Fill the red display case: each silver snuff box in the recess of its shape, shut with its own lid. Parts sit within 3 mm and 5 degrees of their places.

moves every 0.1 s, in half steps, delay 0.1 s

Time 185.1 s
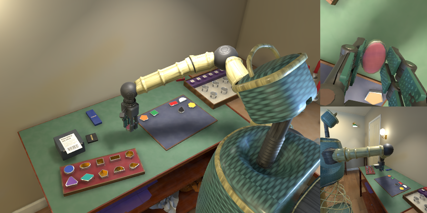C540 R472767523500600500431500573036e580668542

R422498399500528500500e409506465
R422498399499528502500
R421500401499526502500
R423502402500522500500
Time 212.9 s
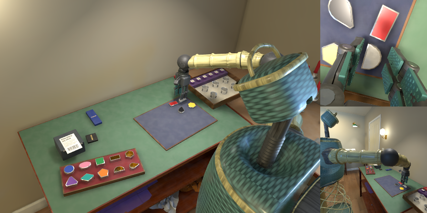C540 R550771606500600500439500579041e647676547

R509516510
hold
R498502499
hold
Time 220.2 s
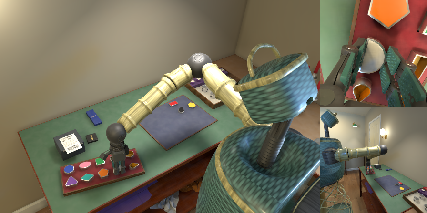C540 R467776465499600500466500594034e556672531

R500506500501500498510
R500502500501500498507
R501500498
hold
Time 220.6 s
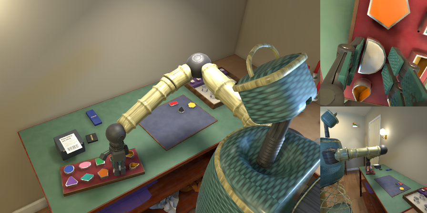C540 R467776465500600500466500594041e556672531

hold
hold
hold
hold
R503482503
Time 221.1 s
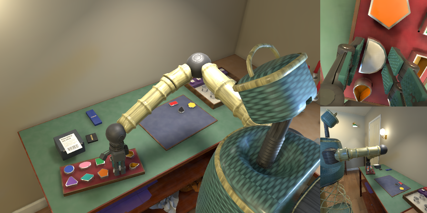C540 R467776465500600500466500594041e556672531

R506466513
R521462542
R537470573500498500497
R552480597
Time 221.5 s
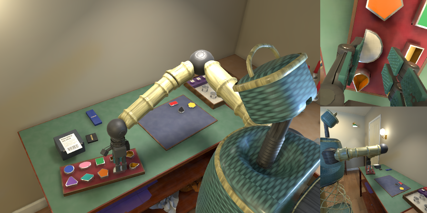C540 R471770471500600500465500594041e565667535

R559488608498496499500e601496543
R560492611500496500500e605504540
R559498613500496500500
R559500613501496498500
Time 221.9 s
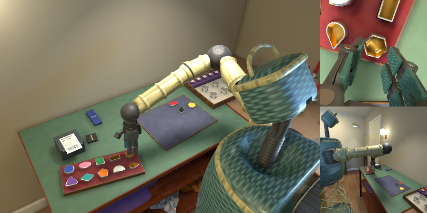C540 R483767495499600500463500593038e588667544

R559500613501494498500
R557498612501494498500
R557498612502494501500e586510514
R559500613502494501500
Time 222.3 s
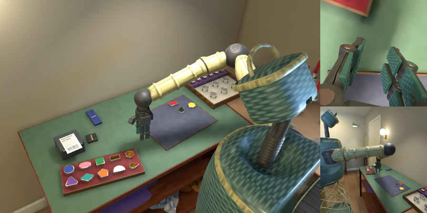C540 R497767520500600499459501591038e608667548

R561502614500494500500
R557500612
R557498614503496499500
R559498613503494499500e562508499
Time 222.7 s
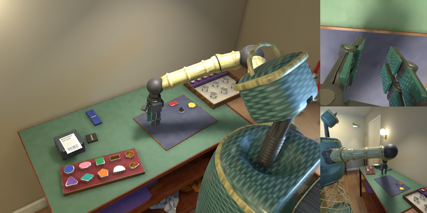C540 R510767546500600499455501589038e625669549

R560500611500494500500e556516499
R558500610500496500500e547512498
R556500610503496499500e539508497
R551504601503496499500e533510497
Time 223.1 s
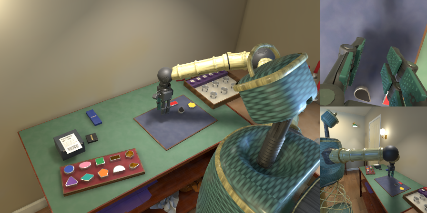C540 R524767571500600499452501588038e636671548

R546506591
R540508578502498501500
R536512566
R528516553
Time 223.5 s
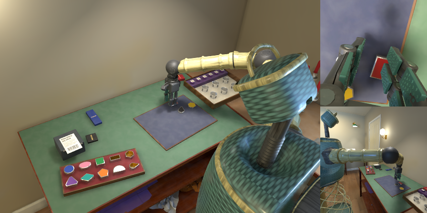C540 R534769590500600499450500586038e640674548

R520520539
R511520521
R503514510
R499506502
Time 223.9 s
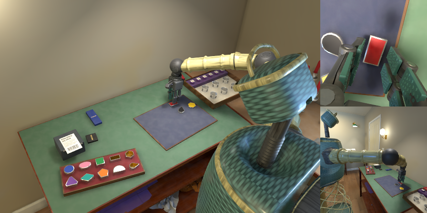C540 R538774598500600500450500586038e640676548

hold
R501500498
hold
R501502498
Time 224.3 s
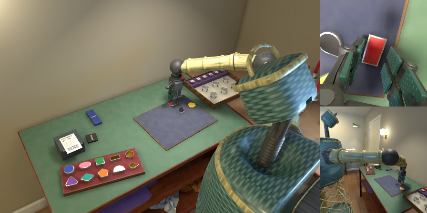C540 R538774598500600500450500586038e640676548

R499510497
R499518497
R498524499
R500526500
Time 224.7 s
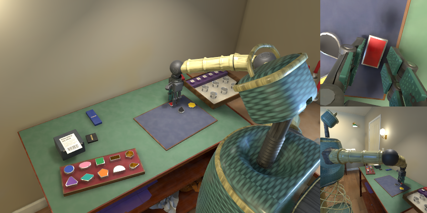C540 R538777598500600500450500586038e639678549

R501520498
R499512497
hold
R500500500
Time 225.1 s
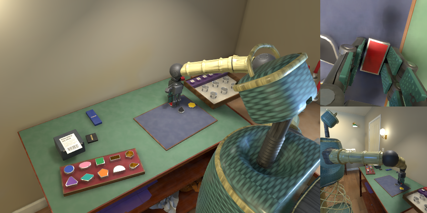C540 R538781598500600500450500586038e638679549

R500500500500500500485
hold
hold
hold
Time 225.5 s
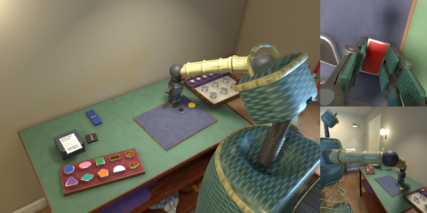C540 R538781598500600500450500586031e638679549

hold
hold
R499480497
R496460492
R481446470
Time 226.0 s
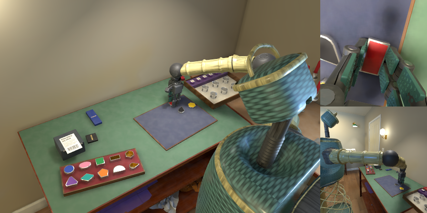C540 R538777597500600500450500586031e639677549

R462442440500502500500e498480499
R444454414501504498500
R435470398
R431484390498504499500
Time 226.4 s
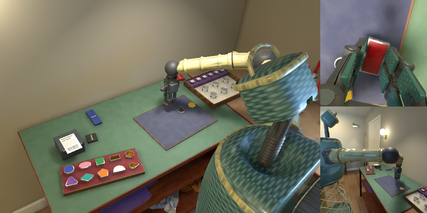C540 R527768580500600501451499587031e636672549

R429492389
R429496389498506499500
R429498389500506500500e438492501
R429500389499506502500e434496500
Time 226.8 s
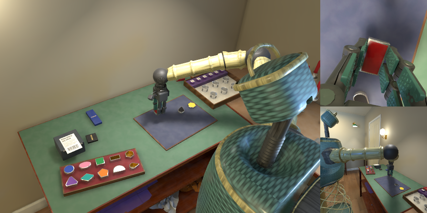C540 R511767556501600501455500589031e624669549

R429500389497506501500e430498498
R431500390498506499500e423496496
R431500390500506500500e418494492
R429498389e415494488
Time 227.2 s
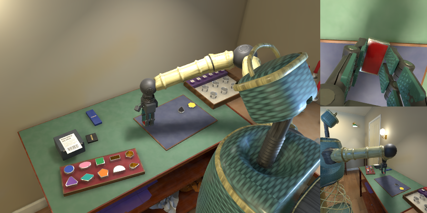C540 R495767532501600500459500591031e607668548

R429498389499504502500
R431500392499506502500
R432502395498506499500
R438502401
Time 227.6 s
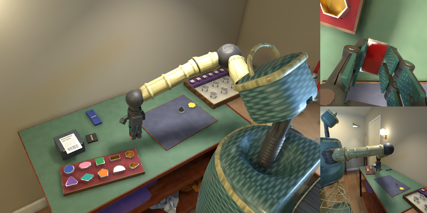C540 R480767508500600500463500593031e586666543

R443502409500502500500e420504473
R451504423499502502500e434510476
R458506434499502502500e440508476
R467508445e454508481
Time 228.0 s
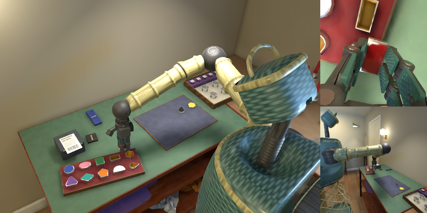C540 R470768492500600500464500593031e573667539

R475510457
R484512473
R490512486
R496508494
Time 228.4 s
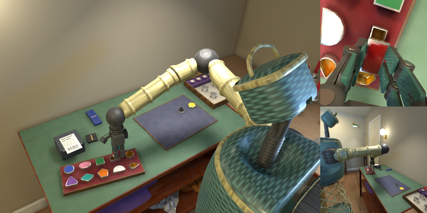C540 R464771483500600500464500593031e564669535

hold
hold
R492502497
R485504495
R484508492
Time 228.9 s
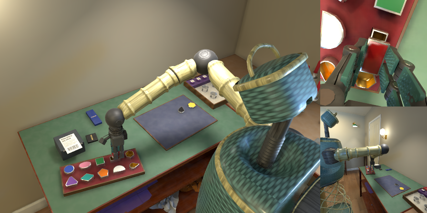C540 R463771483500600500464500593031e562670534

R488508493
R494508498
R497508501
R500512500
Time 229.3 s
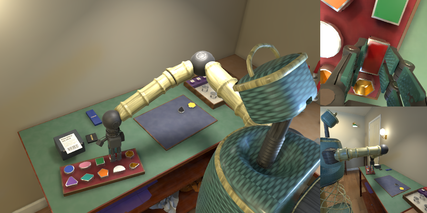C540 R461773482500600500464500593031e560671533

R500514500
R500516500
R500522500
hold
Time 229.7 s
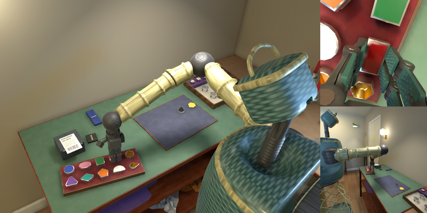C540 R461776482500600500464500593031e559673533

R500512500
hold
hold
R500506500500500500510
R500502500500500500507
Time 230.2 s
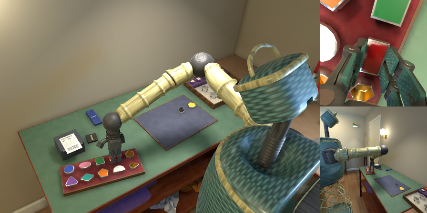C540 R461776482500600500464500593032e559673533

R501498498
hold
hold
hold
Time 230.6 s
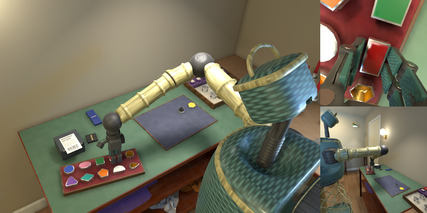C540 R461776482500600500464500593038e559672533

hold
hold
R501482503
R507466509
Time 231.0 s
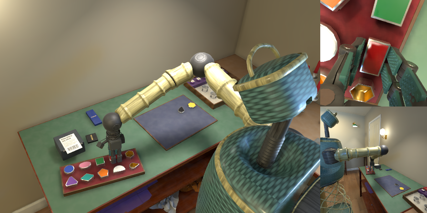C540 R461776482500600500464500593038e560672533

R529462532500494500500
R553470560500486500506
R571480581500480500500
R579486592500476500500e603494539
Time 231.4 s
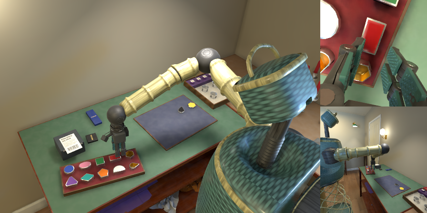C540 R469769491499600500458500591044e574667539

R583492594501472498500e608502537
R583496594501468498500
R582500596500464500500
R583500594500464500500
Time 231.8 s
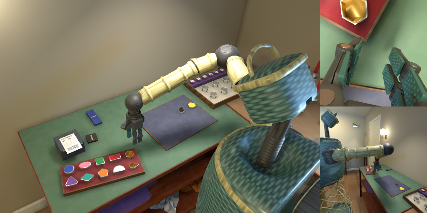C540 R488767512499600500438500579044e598667546

R583500594501462498500
R580498595501462498500e600508511
R582500596501462498500e600510506
R583502594501462498500e595510502
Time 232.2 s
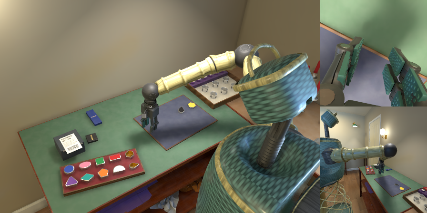C540 R506767533500600500418500558044e621668549

R583500594500462500500
R581500593500464500500
R581500593501466498500
R580500591503470499500
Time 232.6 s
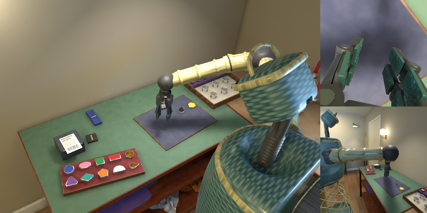C540 R525767555500600499405500533044e640670548

R574504584502474501500
R566506575500480500500e552516491
R555508565501484498500e539516493
R546512555503488499500
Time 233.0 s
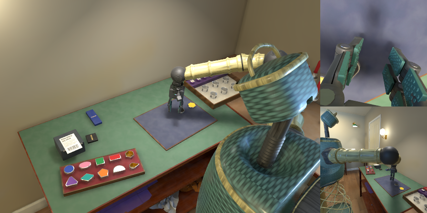C540 R541769573500600499401500515044e653673546

R538516543
R527518531
R515520518
R506516506
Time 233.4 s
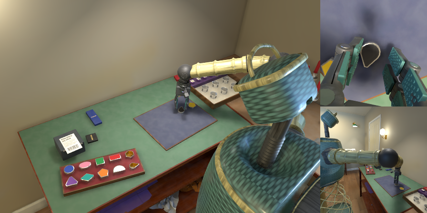C540 R549773581500600500401500511044e656675545

R502508501
hold
hold
hold
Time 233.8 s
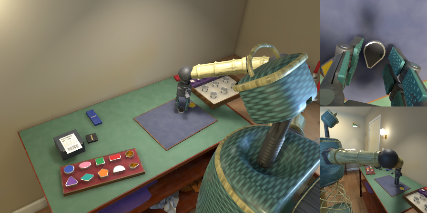C540 R549774582500600500401500511044e656675545

hold
hold
hold
R498498499
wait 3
R499508497
R499520497
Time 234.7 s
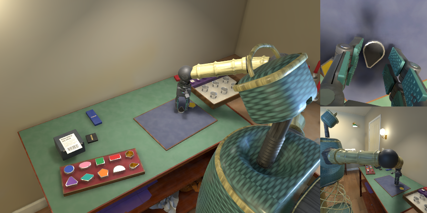C540 R549775582500600500401500511044e655675545

R498526499
R500526500
R501520498
R499512497
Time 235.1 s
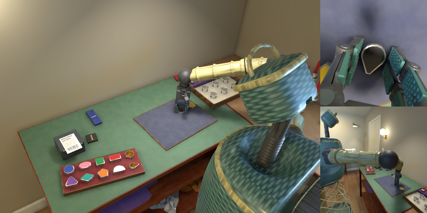C540 R549780582500600500401500511044e654677546

R499504497
hold
R498500499500498500485
hold
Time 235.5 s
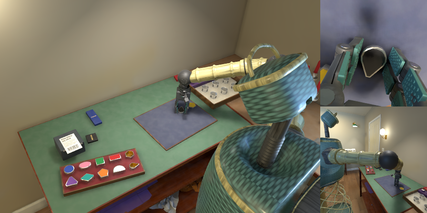C540 R549781582500600500401500511044e654677546

R499498497500500500500
R501498498
hold
hold
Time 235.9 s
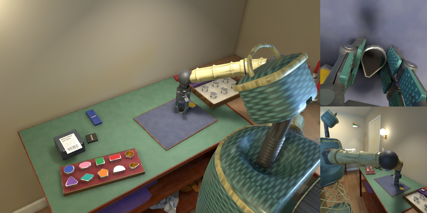C540 R549781582500600500401500511037e654677546

hold
R499480497
R495460492500502500500
R481446465500508500500
R466444435500514500500e494482500
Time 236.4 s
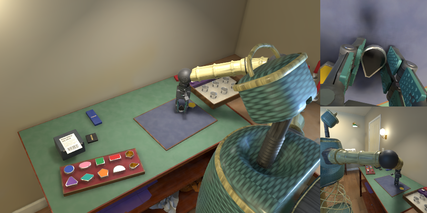C540 R548776580500600500401500512037e655675545

R450454410500522500500e484486503
R441470392498530499500
R437484386498534499500
R436492383498536499500
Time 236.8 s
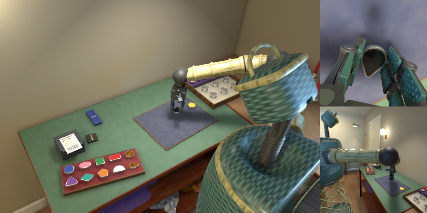C540 R537767560500600500405500531037e648671546

R437498381498538499500
R436500383500540500500e426496510
R436500383500542500500
R438500384497544501500
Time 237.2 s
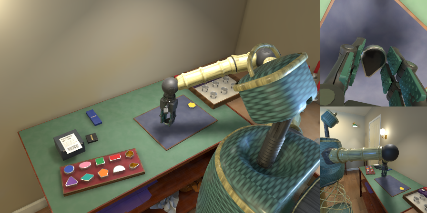C540 R523767534501600501418500557037e632668548

R436498383497542501500
R436500383500540500500e403492499
R436500383500538500500e398498495
R437500386498536499500e395500490
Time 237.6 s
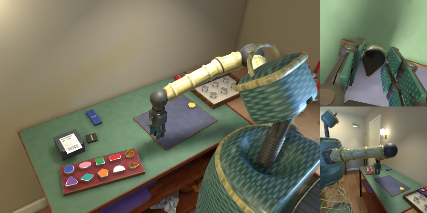C540 R508767508500600501440500580037e610666548

R443502394497532501500e399500485
R448504403499526502500e410504484
R454504415499520502500
R462506429500514500500
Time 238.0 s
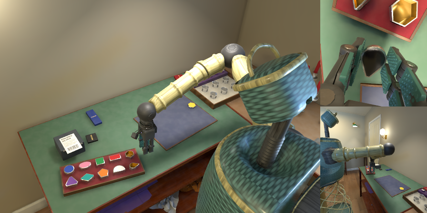C540 R496767486500600500459500591037e589667544

R469510444500508500500
R476512455
R485512471
R491510484
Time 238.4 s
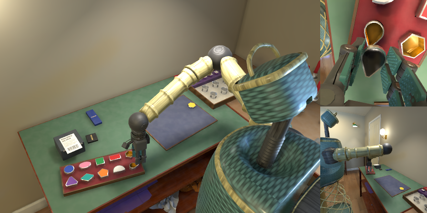C540 R490770474500600500464500593037e578668541

R496506492
R499502497
hold
hold
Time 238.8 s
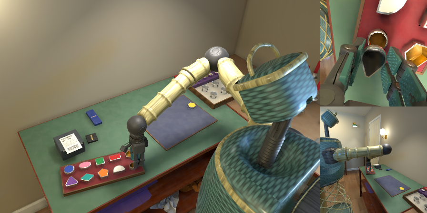C540 R489771473500600500464500593037e577668541

hold
hold
R502500501
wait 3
R488502493
R474504489
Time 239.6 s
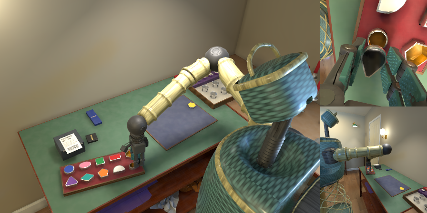C540 R489771473500600500464500593037e576668540

R472506488
R479508493
R489510494
R496510499
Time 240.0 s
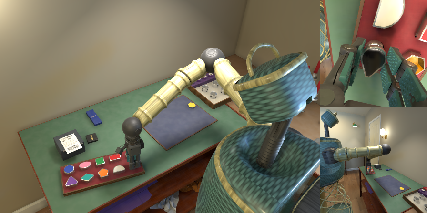C540 R484773470500600500464500593037e571670538

R500510500
R500512500
R500516500e501518503
R500520500e499520502
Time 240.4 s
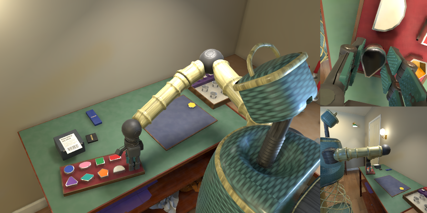C540 R483775470500600500464500593037e571672539

R500518500
hold
hold
R501506498498500499510
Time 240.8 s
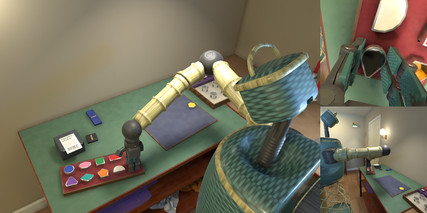C540 R483776471500600500464500593037e571672539

R501502498498500499507
R500498500
hold
hold
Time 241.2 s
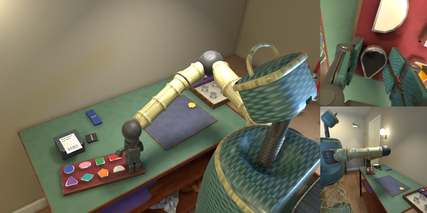C540 R483776470500600500464500593044e571673539

hold
hold
hold
R502484501
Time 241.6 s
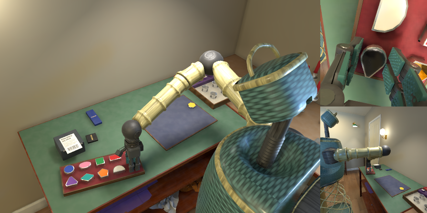C540 R484776471500600500464500593044e571673539

R507468509
R524462539500498500500
R545468569500496500510
R562480593500494500500
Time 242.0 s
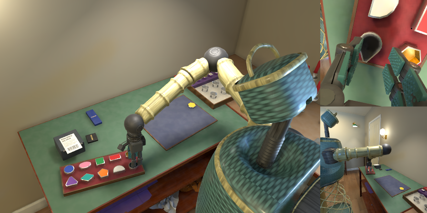C540 R489769479500600500463500593047e581668542

R569488604500492500500e613496528
R568494605500490500500e616502525
R569496604501488498500e612502519
R570498606503488499500e610504514
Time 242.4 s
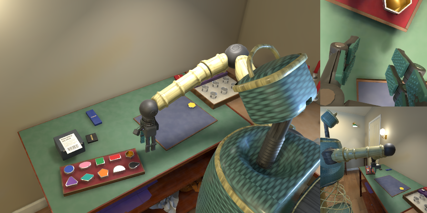C540 R504767502500600499456500590054e607667548

R570500606502488501500
R570500606500488500500
R570500606501488498500
R568500607501486498500
